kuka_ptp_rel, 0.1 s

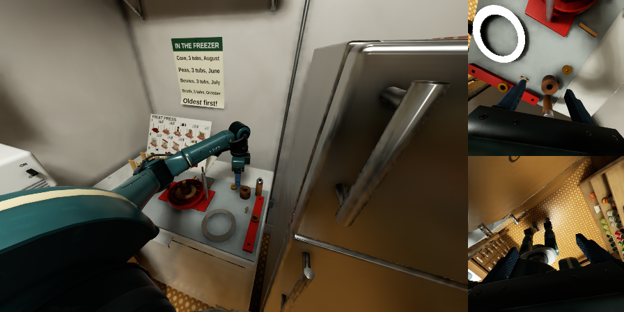R joints 150 45 -98 108 -38 108 -106, 282 -177 516, 0 0 -100, -9 -100 0, 110. L joints 57 42 -47 80 -118 104 -34, 529 318 146, -1 1 -100, 86 51 0, 74. Torso joints 489. Base. Head 34 34. Camera 103 50 587, 69 47 -55, 56 -83 0

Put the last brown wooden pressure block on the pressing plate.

L: PTP_REL {A1 -0.38, A2 -2.17, A3 -1.22, A4 -3.80, A5 -1.29, A6 -2.84, A7 -1.08}
